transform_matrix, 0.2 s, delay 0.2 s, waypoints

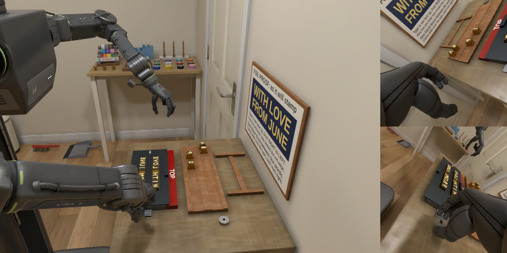R 384 -260 46, 1 3 -100, 19 98 3, 19, tips 12 22 105, 20 53 105, 5 54 106, -8 33 50, -18 33 45. L 456 204 105, 0 0 -100, -90 44 0, 40, tips 13 -13 105, 20 -66 106, 5 -66 105, -9 -33 55, -18 -32 50. Base. Camera 462 -766 555, 9 88 -47, 99 -11 0
right matrix: -0.981 0.194 0.006 0.384 0.194 0.980 0.034 -0.260 0.001 0.034 -0.999 0.046; gripper: 0.019; thumb: 0.012 0.022 0.105; index: 0.020 0.053 0.105; middle: 0.005 0.054 0.106; ring: -0.008 0.033 0.050; little: -0.018 0.033 0.045
left matrix: -0.435 -0.900 0.002 0.456 -0.900 0.435 -0.003 0.204 0.002 -0.003 -1.000 0.105; gripper: 0.040; thumb: 0.013 -0.013 0.105; index: 0.020 -0.066 0.106; middle: 0.005 -0.066 0.105; ring: -0.009 -0.033 0.055; little: -0.018 -0.032 0.050
base: 0.000 0.000 0.000

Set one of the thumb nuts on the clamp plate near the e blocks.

right matrix: -0.959 0.285 0.008 0.392 0.285 0.958 0.035 -0.141 0.002 0.036 -0.999 0.061; gripper: 0.004; thumb: 0.013 0.039 0.100; index: 0.019 0.046 0.103; middle: 0.005 0.045 0.102; ring: -0.008 0.034 0.048; little: -0.018 0.034 0.043
left matrix: -0.435 -0.900 0.001 0.457 -0.900 0.435 -0.003 0.204 0.002 -0.003 -1.000 0.104; ring: -0.009 -0.034 0.055; little: -0.017 -0.032 0.050
